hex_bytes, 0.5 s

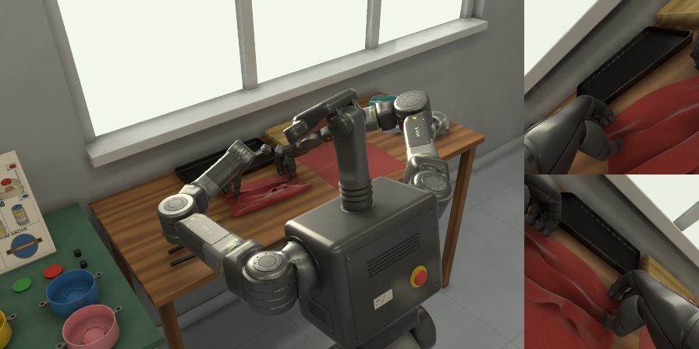R 24 922 1390, -1 100 1, -56 -1 83, 30, tips 15 25 123, 21 70 125, 4 72 125, -13 67 122, -28 69 110. L -155 922 1304, 0 100 1, 56 1 -83, 32, tips 15 -25 124, 21 -71 125, 4 -72 125, -13 -68 122, -28 -71 109. Base. Camera 937, -3 55 83, 100 6 0

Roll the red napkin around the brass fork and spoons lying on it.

7FE7ED80B800800800B9D7F480C7FF8007F38008017E58028007F48007FE7E38017FA817804800800800C637FE7DB80180083080080182D7FF80081F80080182F800800800800
